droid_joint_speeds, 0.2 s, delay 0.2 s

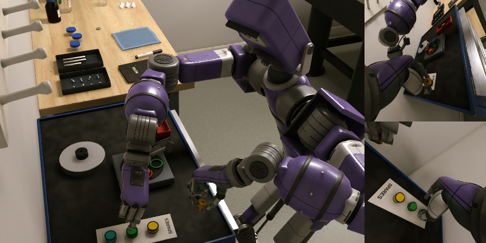R joints 121 3 -90 72 84 -51 -14, 576 177 69, 33 -3 -95, 17 99 2, 26, tips 15 19 124, 15 75 125, 7 44 74, -10 40 66. L joints 151 90 -109 139 91 -54 -10, 403 223 108, 31 6 -95, -53 84 -12, 17, tips 16 -30 124, 23 -65 125, 6 -60 125, -10 -43 56. Torso joints 420. Base. Camera 665 862 888, -25 -75 -61, -95 32 -1

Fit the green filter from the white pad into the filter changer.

[-0.11, 0.00, -0.05, 0.00, -0.11, 0.09, 0.03, 0.75, 0.001, 0.005, 0.000, 0.001, -0.007, 0.000, 0.000, 0.000, 0.000, 0.000, 0.000, 0.000, 0.00, 0.00, 0.00, 0.00, 0.00, 0.00, 0.00, 0.98, 0.000, 0.000, 0.000, 0.000, 0.000, 0.000, 0.000, 0.000, 0.000, 0.000, 0.000, 0.000, 0.000, 0.000, 0.000, 0.00]
